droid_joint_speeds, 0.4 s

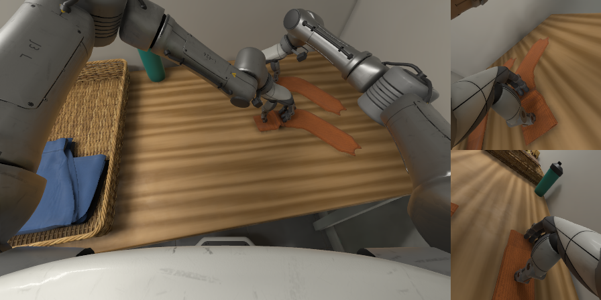R joints 64 34 -49 61 94 -69 -51, 770 -147 797, 0 0 -100, 19 98 0, 79, tips 11 3 134, 25 98 135, 6 98 135, -11 99 131. L joints 98 21 -112 96 73 -15 30, 574 -172 797, 0 -1 -100, -17 98 -1, 52, tips 13 -18 134, 25 -87 135, 7 -87 135, -11 -82 131. Torso joints 632. Base. Head 0 58. Camera 124 -1 1316, 53 0 -85, 0 -100 0

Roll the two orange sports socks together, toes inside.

[0.05, -0.12, -0.01, -0.09, -0.04, 0.02, 0.03, 0.23, 0.000, 0.000, 0.000, 0.000, 0.000, 0.000, 0.000, 0.003, 0.003, 0.000, 0.000, 0.000, 0.00, 0.12, -0.04, 0.08, 0.04, 0.04, -0.09, 0.50, 0.004, -0.003, 0.000, 0.000, 0.004, 0.000, 0.000, 0.006, 0.000, 0.000, 0.004, 0.000, 0.000, 0.000, 0.000, 0.000, 0.00, 0.00]
